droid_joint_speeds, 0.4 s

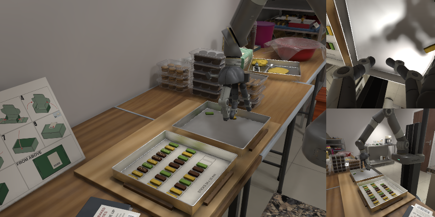R joints -19 33 -35 116 19 67 23, 481 -19 93, -18 25 -95, 13 -95 -28, 26, tips 0 -26 176, 30 125 156, 0 24 178, -30 125 157. Torso joints 666. Camera -60 897 608, 63 -65 -43, -72 -69 -1

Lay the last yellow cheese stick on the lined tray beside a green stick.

[0.01, 0.11, 0.01, 0.01, 0.14, -0.08, -0.08, 0.83, 0.000, 0.000, 0.000, 0.000, 0.000, 0.000, 0.000, 0.000, 0.000, 0.000, 0.000, 0.000, 0.001]
